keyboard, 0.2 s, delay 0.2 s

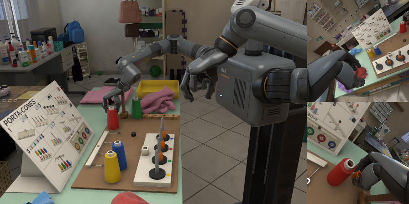R -217 550 1254, -2 100 1, -98 -2 22, 17, tips 17 29 123, 25 61 125, 6 64 124, -14 42 57. L 124 282 750, 0 100 0, 100 0 8, 34, tips 17 -21 124, 26 -72 124, 6 -73 125, -13 -40 66. Camera 623, -1 37 93, 100 3 0

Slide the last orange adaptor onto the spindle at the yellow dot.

R> d7 r38 s15 q3 x15
